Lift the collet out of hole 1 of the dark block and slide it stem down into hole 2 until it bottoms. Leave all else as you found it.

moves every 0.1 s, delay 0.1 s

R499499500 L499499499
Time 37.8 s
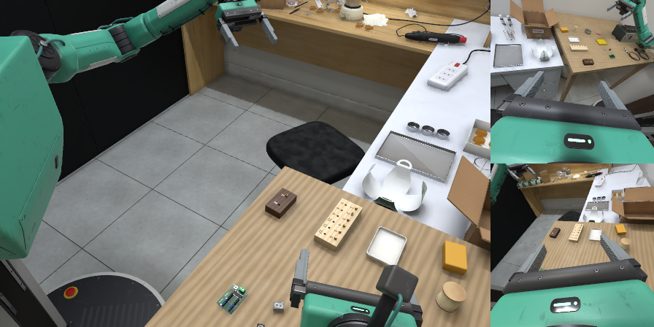C541 R533605319522538590597501476110e448636243 L506599480544546423415492448110e400619529

L500500493501499501500
L501503483502497503496
L502507469504495505500
L503510458506492506494
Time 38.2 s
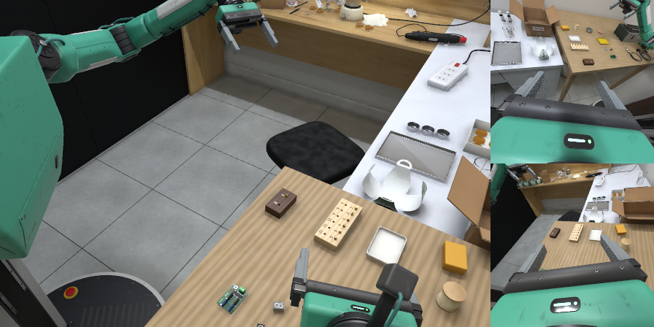C541 R533605319522538590597501476110e448636243 L507601472545550426418490444106e402618529

L503513453507491507500
L502516452507490508497
L502518452507490507500
L502519453507490507497
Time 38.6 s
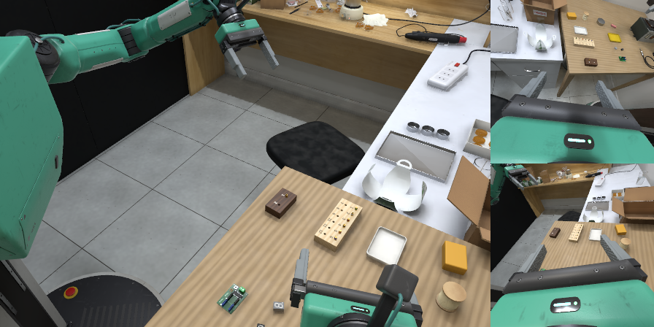C541 R533605319522538590597501476110e448636243 L508609451548563439428488431100e410619526

L502521454507490507500
L502522455506489506497
L502522455506489506500
L502523456507489506497
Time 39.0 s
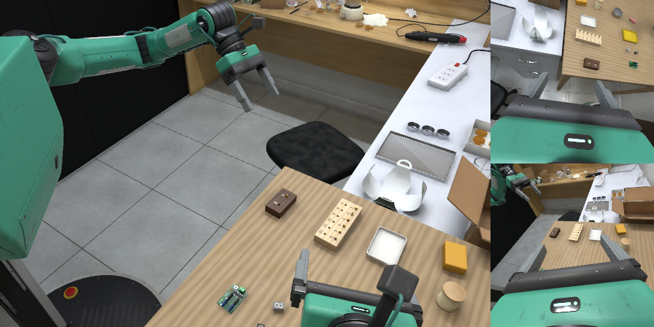C541 R533605319522538590597501476110e448636243 L509619431550573454441489420094e426622517

L503524456507489506500
L503525457506489506500
L504526457506489505500
L505526458507489505500
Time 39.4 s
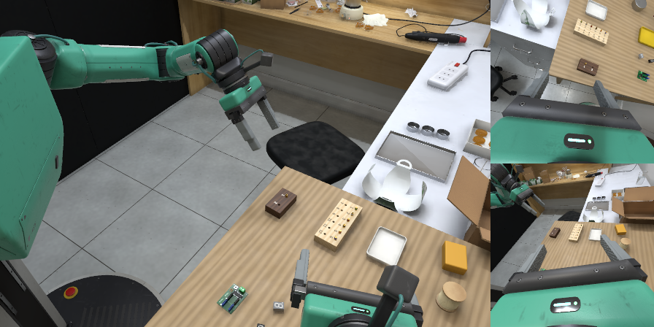C541 R533605319522538590597501476110e448636243 L511630412550581470457493410091e444627502

L506524463506489504500
L506521468505491503500
L506517477504493502500
L505512485503495501500
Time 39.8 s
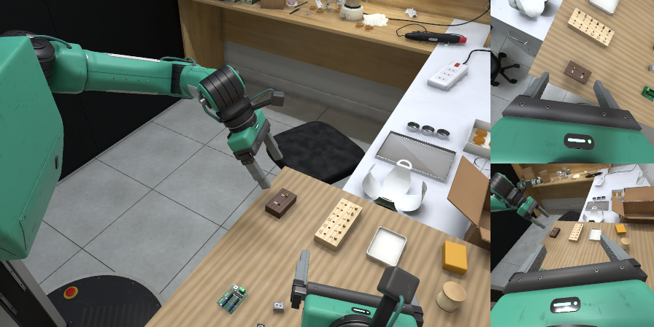C541 R533606319522538590597501476110e448636243 L514639399548586482469498405091e454629489

L502506492502497501500
hold
L499499501
hold
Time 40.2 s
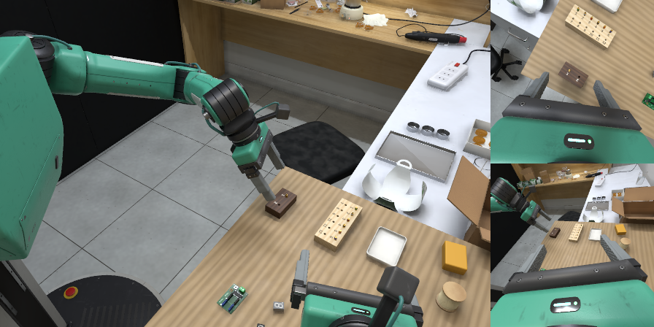C541 R533606319522538590597501476110e448636243 L515642396548587487473500404091e457630483

hold
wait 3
L498498502
hold
L499499501
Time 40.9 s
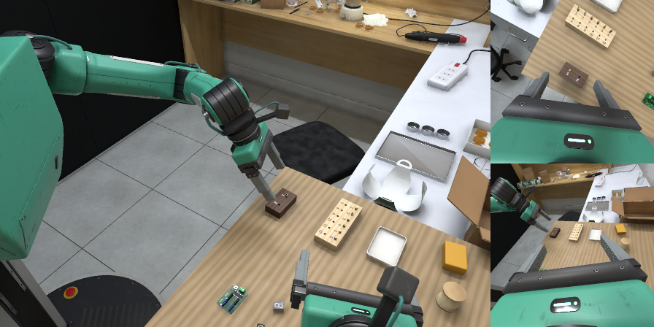C541 R533606319522538590597501476110e448636243 L515642396548587486472500404091e457630483

hold
L500500500500500500460
L505504500500500500460
L511509500500500500460
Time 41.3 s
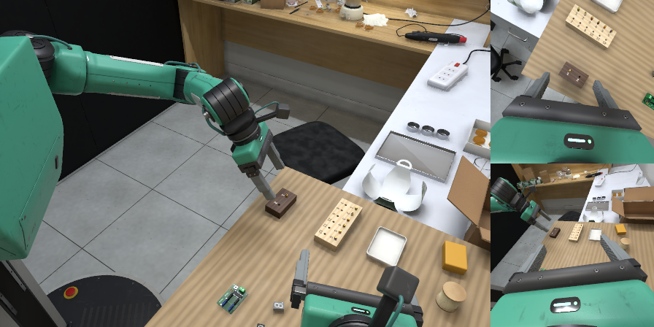C541 R533605319522538590597501476110e448636243 L516643396548587487472500404066e457630483

L514514500499500500460
L514516500499501499476
L510514500
L505511500500500500500
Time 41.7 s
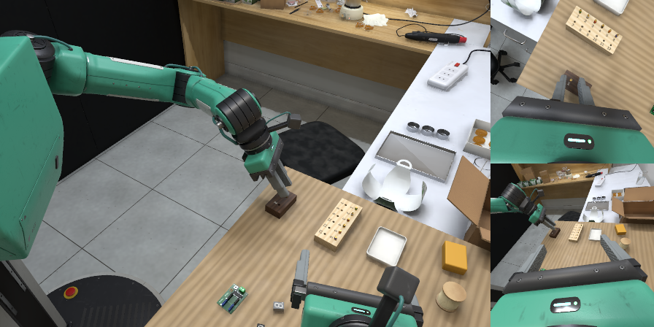C541 R533606319522538590597501476110e448636243 L522649395548587486472500404024e457632482

L502507500
L501503500
hold
hold
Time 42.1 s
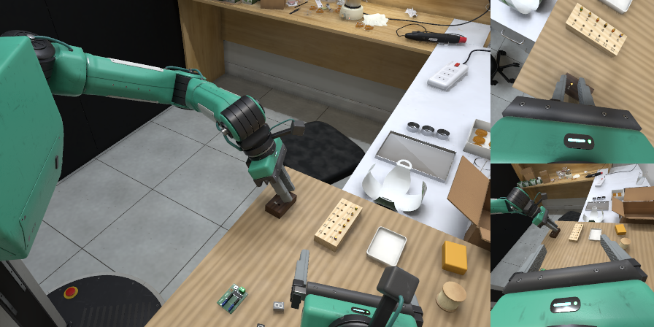C541 R533606319522538590597501476110e448636243 L523651395548587486472500404024e456633481

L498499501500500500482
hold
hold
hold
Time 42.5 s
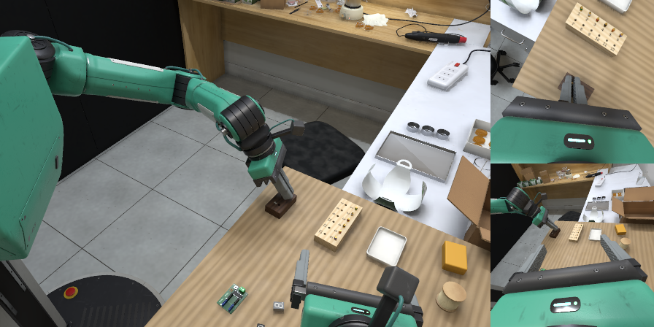C541 R533606319522538590597501476110e448636243 L523651395548587486472500404006e456633481

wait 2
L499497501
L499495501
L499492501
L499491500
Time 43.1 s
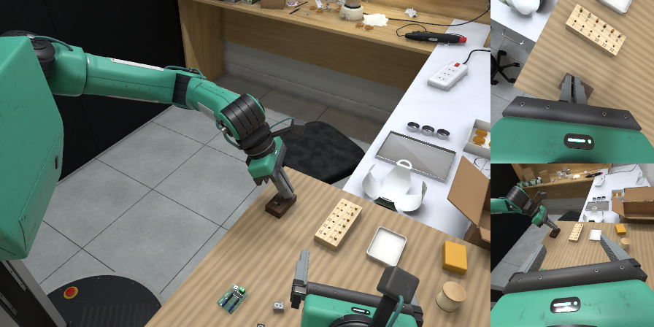C541 R533606319522538590597501476110e448636243 L523650395548587486472500404006e457633481

L498491499
L496492497
L493494493
L490497489
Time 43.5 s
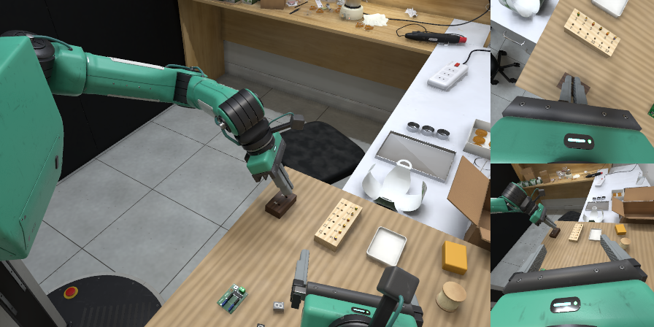C541 R533606319522538590597501476110e448636243 L522647394548587486472500404006e458631481

L489500489
L491503491
L495504496
L498504499
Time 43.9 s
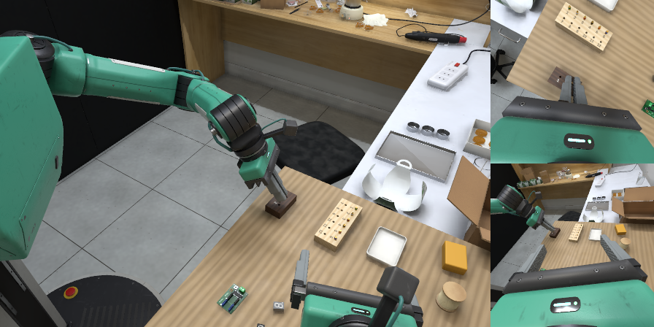C541 R533606319522538590597501476110e448636243 L519648389548587486472500404006e459632478

hold
hold
hold
L499500501
L499501501
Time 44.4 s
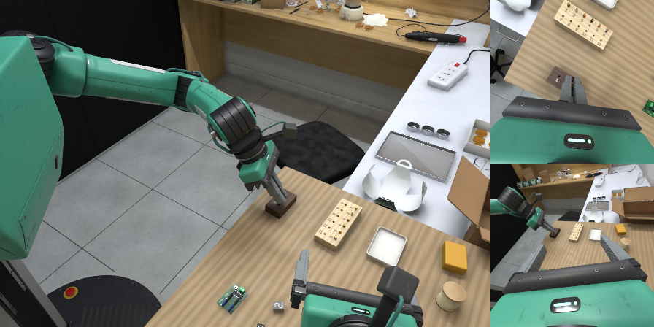C541 R533605319522538590597501476110e448636243 L518649389548587486472500404006e459633478

L499501501
L499501501
L499502501
L499503501
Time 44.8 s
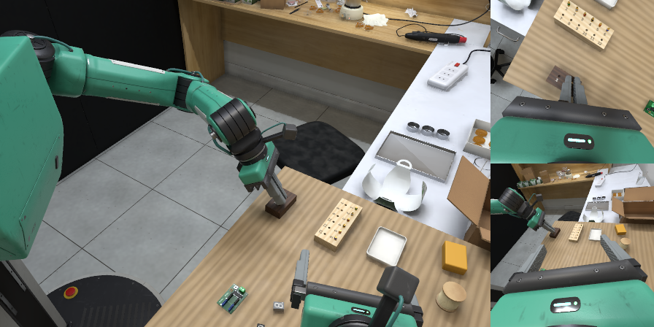C541 R533606319522538590597501476110e448636243 L518649389548587486472500404006e458633478

L499503501
L499503501
L499502501
L499501501
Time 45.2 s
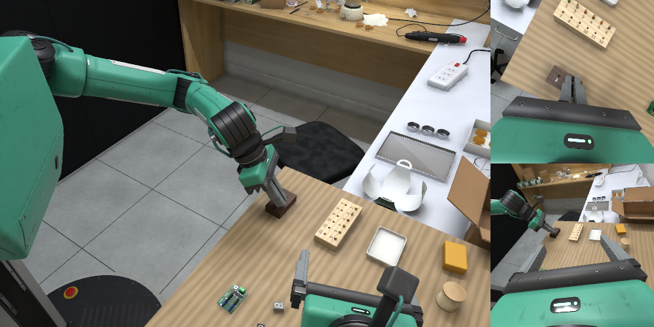C541 R533606319522538590597501476110e448636243 L518651389548587486472500404006e458634478

hold
hold
hold
L499499501500500500510
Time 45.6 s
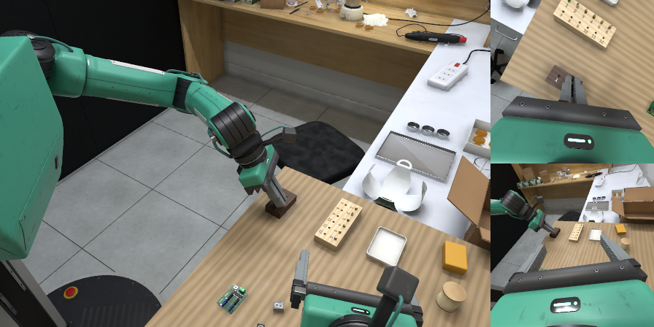C541 R533605319522538590597501476110e448636243 L518651389548587486472500404006e458634478

L499499501500500500505
hold
hold
L498498500
L497493501
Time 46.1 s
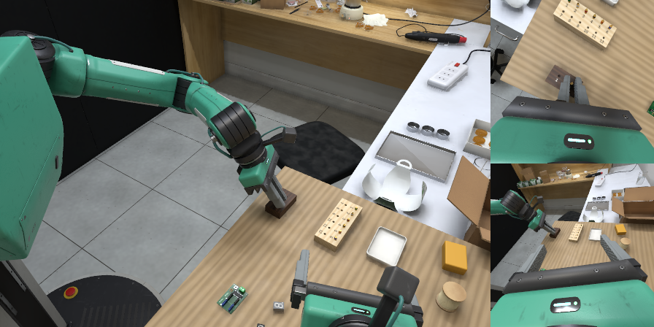C541 R533606319522538590597501476110e448636243 L518651389548587486472500404011e458634478

L495487502500500499520
L492478503
L488470504500500500528
L486464504
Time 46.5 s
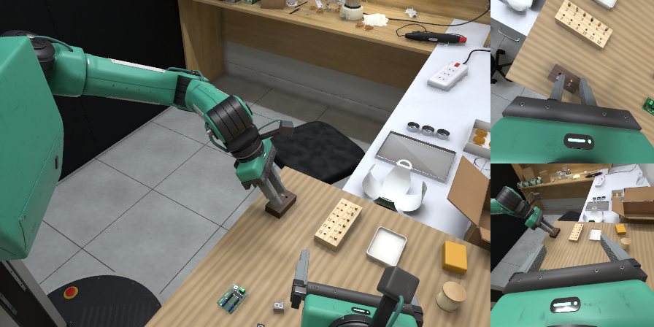C541 R533605319522538590597501476110e448636243 L516644390548586486472500404041e459631479

L487463504
L489470503
L492479503e505486502
L495489502e503490503
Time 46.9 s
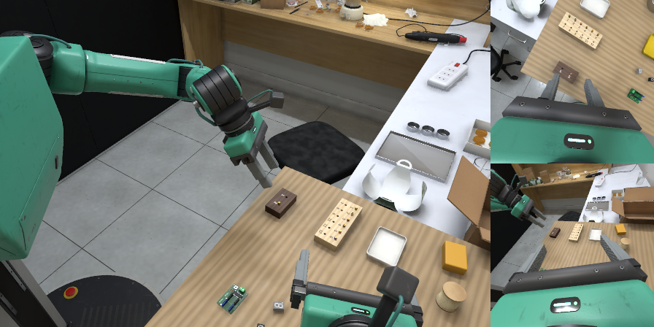C541 R533605319522538590597501476110e448636243 L512632391548586486472500404051e462626479

Le501496501
hold
hold
hold
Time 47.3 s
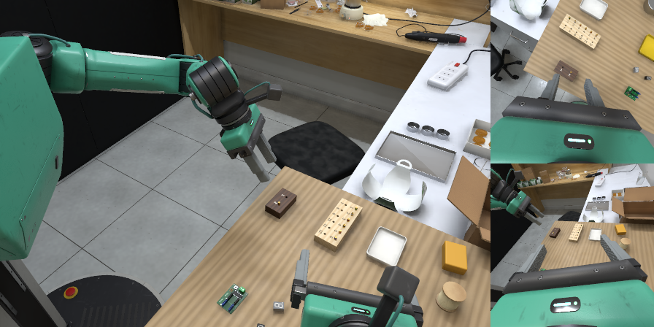C541 R533606319522538590597501476110e448636243 L511629392548587486472500404051e462623480

hold
hold
hold
hold
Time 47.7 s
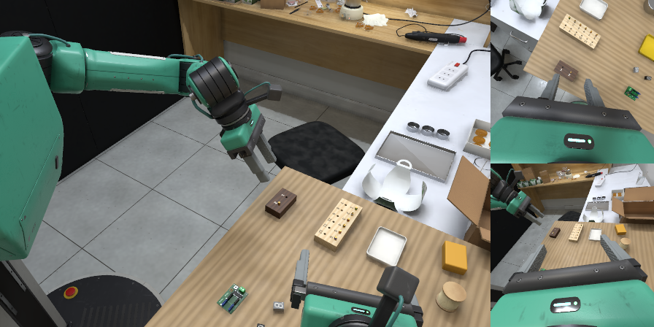C541 R533606319522538590597501476110e448636243 L511629392548587486472500404051e462623480

hold
hold
hold
hold
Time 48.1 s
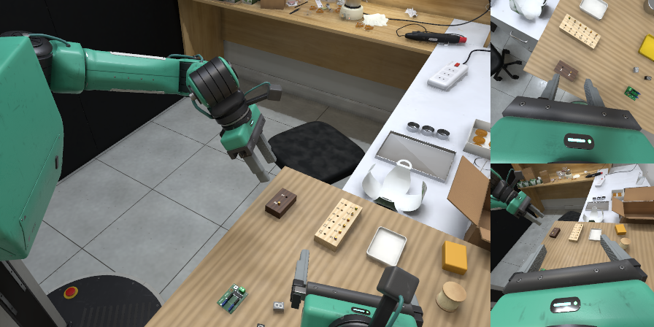C541 R533606319522538590597501476110e448636243 L511629392548587486472500404051e462623480

done
